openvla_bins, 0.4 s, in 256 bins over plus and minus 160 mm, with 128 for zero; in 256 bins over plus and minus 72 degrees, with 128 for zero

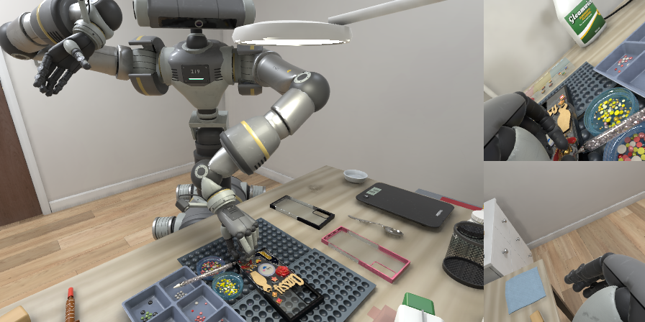R -351 -169 520, 33 81 -49, -92 38 0, 81, tips 13 -10 103, 18 89 104, 3 90 105, -11 90 102, -24 88 86. L -2 208 552, 16 98 14, -63 -1 78, 1, tips 15 -29 91, 15 -50 92, 5 -36 61, -9 -34 54, -18 -34 49. Camera 412, -1 -94 -35

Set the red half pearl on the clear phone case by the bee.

128 128 128 128 128 128 255 128 128 128 128 128 128 128 128 128 128 128 128 128 128 128 123 95 129 123 130 124 5 128 128 128 128 128 128 128 128 129 128 128 128 128 128 129
